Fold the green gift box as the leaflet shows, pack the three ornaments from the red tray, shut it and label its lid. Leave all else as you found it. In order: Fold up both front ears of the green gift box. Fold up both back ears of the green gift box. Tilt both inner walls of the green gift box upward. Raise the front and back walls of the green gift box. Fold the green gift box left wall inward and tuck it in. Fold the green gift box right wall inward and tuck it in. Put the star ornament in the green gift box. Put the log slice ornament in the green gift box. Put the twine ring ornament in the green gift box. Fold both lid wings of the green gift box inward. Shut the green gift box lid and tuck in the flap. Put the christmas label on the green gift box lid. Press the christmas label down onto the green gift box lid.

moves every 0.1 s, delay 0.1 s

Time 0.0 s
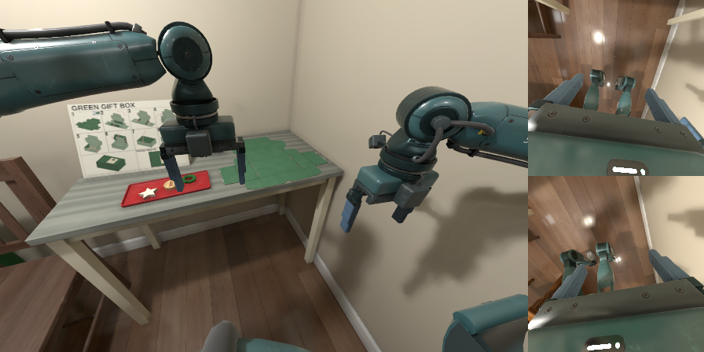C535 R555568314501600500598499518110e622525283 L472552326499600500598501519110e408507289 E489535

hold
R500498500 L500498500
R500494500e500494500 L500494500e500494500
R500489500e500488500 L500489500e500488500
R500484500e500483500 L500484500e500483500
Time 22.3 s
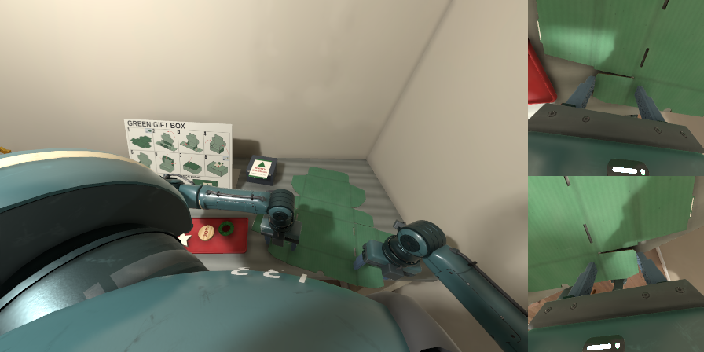C545 R579640297496600501595505470072e604586225 L512641317504600499595496470072e436587328 E536545

R481485505501499503500 L518483494
R476485507501499505500 L523483492498500495500
R472487508502499507476 L528486491497500492476
R471492508504499513500 L529491490495501487500
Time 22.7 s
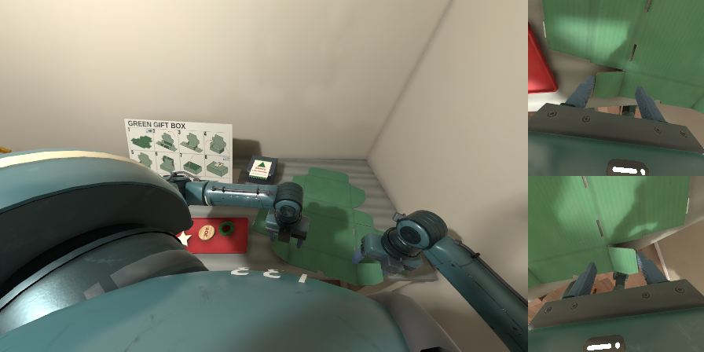C545 R575632299496600502595504469072e604585229 L516633316504600499595496471073e441587330 E536545

R473500508505499519467 L527498491494500481464
R478510506506499522500 L524509492493500478500
R483518505505499521477 L518519494492500480474
R485524504505500519500 L516526495493500482500
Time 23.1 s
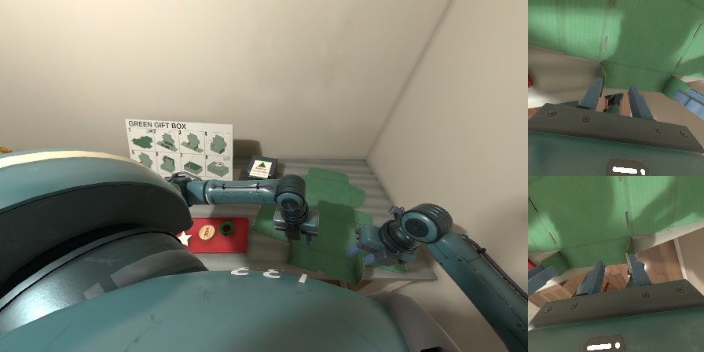C545 R565626302476597508592525471036e603587229 L527627314524597494592475471039e441588329 E536545

R482520506506500518500 L518521495495500482500
R485517504505500513500 L514516496497500487500
R490517503503500507500 L510516498498500492500
R495512502501500503500 L506511499
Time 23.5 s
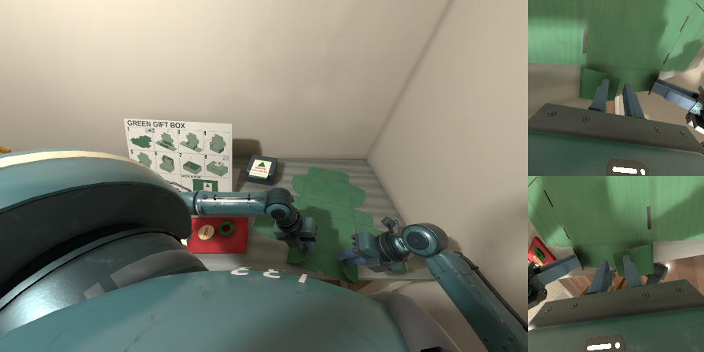C545 R558635303454588514584548474026e599593223 L532636311545588486584453474026e433591323 E536545

R499502500500500500500 L501502499
R503486499499500497500 L497487500501500503500
R507473498498500493500 L493473502502500507500e506490514
R516467495497500489500 L485466505504500511500
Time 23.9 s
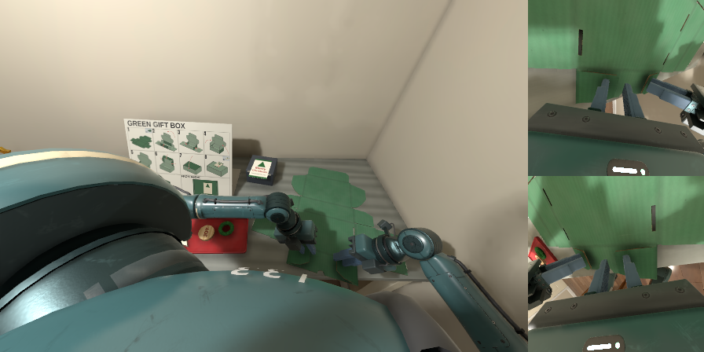C545 R557636303454587515584548474026e598593222 L533637310546588485584452474026e433592322 E536545

R524468495495500486524 L477468509504500514524
R532475505495500486500 L476475521504500514500
R536485518496500488540 L480485535504500512539
R538494529497500490500 L485494546503500510500
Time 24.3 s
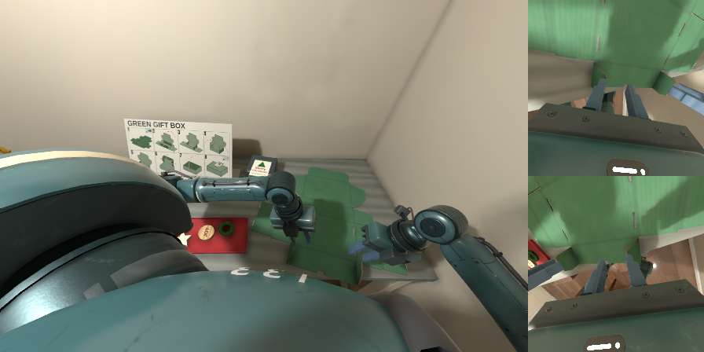C545 R567623303471595509591531471039e604586228 L525624315530595491591469472040e436585329 E536545

R535502536497500492500 L491502550502500509500
R530510541498500493500 L497509551502500508500
R526516543499500494500 L502515550502500506500
R524518543499500494500 L504517549502500505500
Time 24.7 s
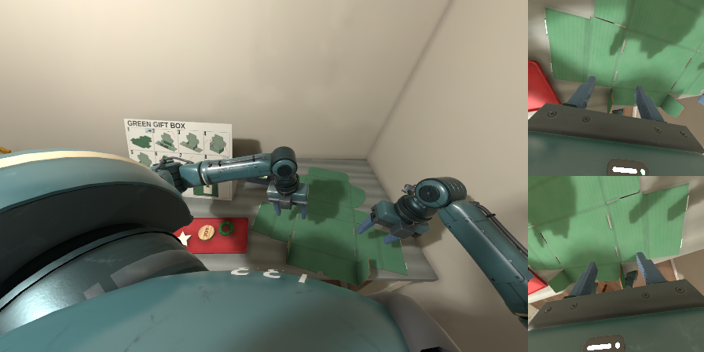C545 R584624320484599505594516470070e600577245 L521624339515599495594484471070e440579335 E536545

R522518542499500494500 L505517547502500505500
R519515537499500495500 L504515541502500505500
R515512529499500496500 L503512531502500503500
R509507516 L502506517
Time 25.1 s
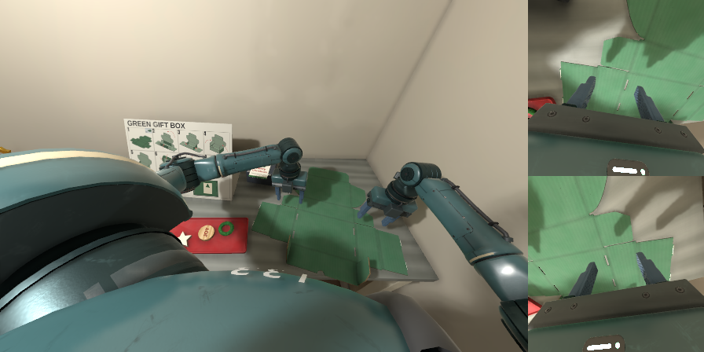C545 R592630334491600502595509470070e592571259 L522631356508600497595491470070e446578337 E536545

L500502506501500501500
R500501501501500499500
hold
hold
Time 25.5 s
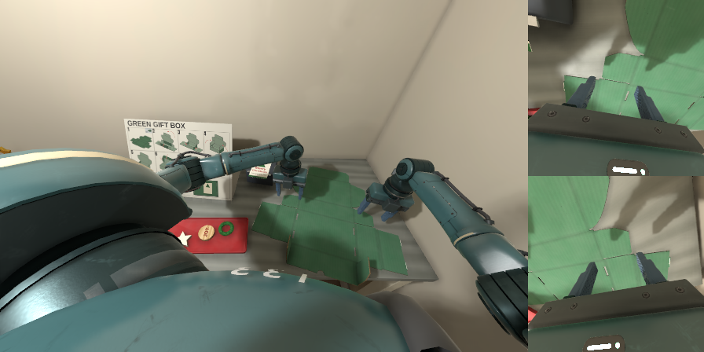C545 R594631339493600502595507470070e587568264 L523632361506600498595493470070e449578337 E536545

hold
L500500499
hold
hold
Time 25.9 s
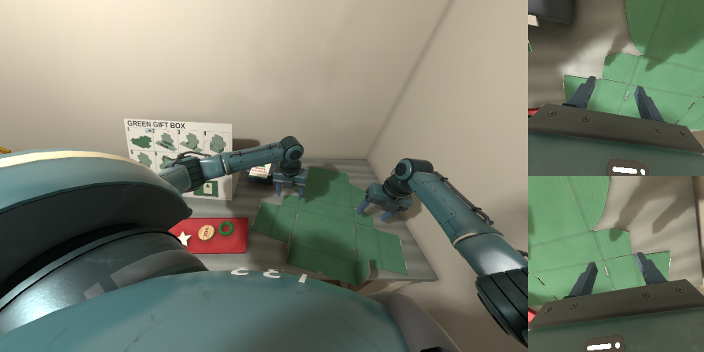C545 R594632339493600502595507470070e587568264 L523632361506600498595493470070e449578337 E536545

hold
R501510501 L500511501
R502520502 L500520503
R500522502 L501522503
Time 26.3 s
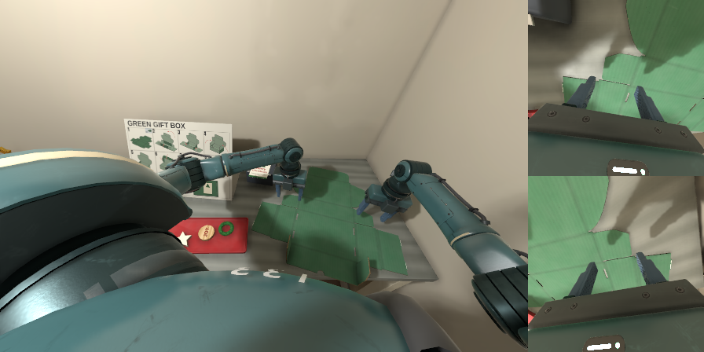C545 R595634339493600502595507470070e586568265 L523635361506600498595494470070e449579337 E536545

R499518502 L501518502
R499515502 L502515500
R498513502 L502512499
R495507502 L504508499
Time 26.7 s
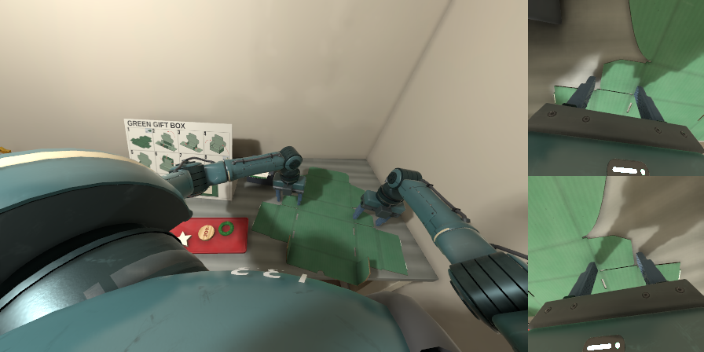C545 R595642340493600502595507470070e580567268 L523643361506600498595494470070e450581335 E536545

R493502502 L506503498
R491502502 L508501497
R491502503 L508501497
R492502502 L507500498
